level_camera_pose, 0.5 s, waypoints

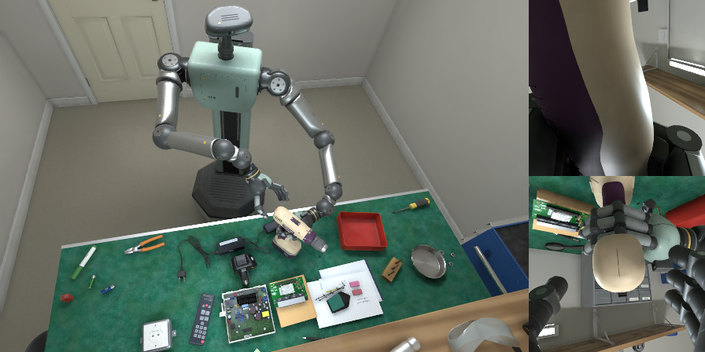R 126 1016 548, 59 65 -48, 64 0 77, 91, tips 0 -55 145, 23 53 147, 0 53 147, -23 53 147. L 162 1100 464, -83 2 -56, 54 -21 -81, 0, tips 0 -4 132, 23 -7 140, 0 -12 145, -23 -4 140. Camera 2083, 7 83 56, 100 -9 0
R532754387559565452564500577091t500500500i500500500m500500500r500500500 L540775366417502444554479419000t500500500i500500500m500500500r500500500

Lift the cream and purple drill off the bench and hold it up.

R535754385559565451564500577092 L540776366417505445553478418000t500505501i500496501m500496500r500496501
